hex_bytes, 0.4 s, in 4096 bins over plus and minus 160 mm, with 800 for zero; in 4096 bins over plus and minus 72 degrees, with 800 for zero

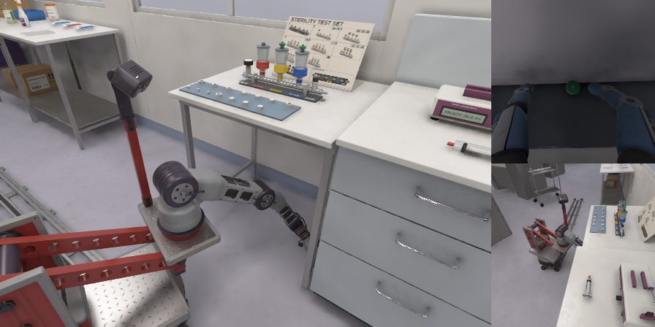R 421 1277 1017, 64 60 -49, 61 0 79, 85, tips 18 -70 150, 18 31 147, -18 102 129, -18 -102 129. Base. Camera 1316, 0 55 83, 100 0 0

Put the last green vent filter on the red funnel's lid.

7E680387280080080059F800846814800800800800800800800800800800800800
